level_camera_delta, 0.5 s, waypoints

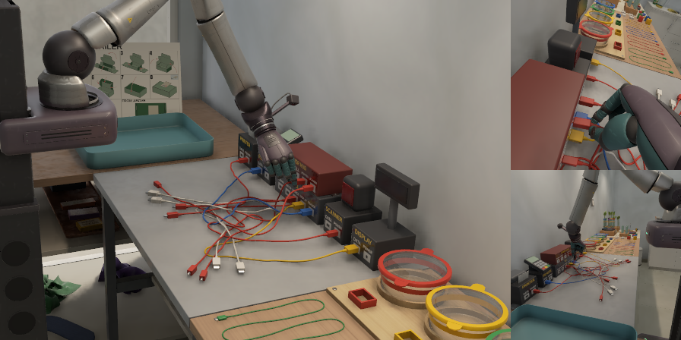R 120 700 1760, 35 93 9, 26 -1 -96, 0, tips 12 42 123, 16 56 127, 6 45 63, -10 43 56, -22 41 51. Base. Camera 799, 1 36 93, 100 -4 0

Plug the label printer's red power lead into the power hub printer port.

R506500506503498494501t506525488i507467484m500500500r500500500l500499501 B500500500
